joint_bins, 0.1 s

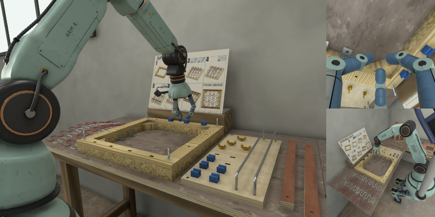R joints 6 20 96 2 42 -6, 531 -52 93, 18 -1 -98, 98 -2 18, 23, tips 0 -21 145, 16 9 144, -16 9 144. Torso joints 152. Base. Camera -200 -458 283, 81 56 -18, 56 -83 -4

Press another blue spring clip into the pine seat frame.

137 123 138 133 124 116 52 128 125 129 132 130 130 124 130 130 128 128 128 128
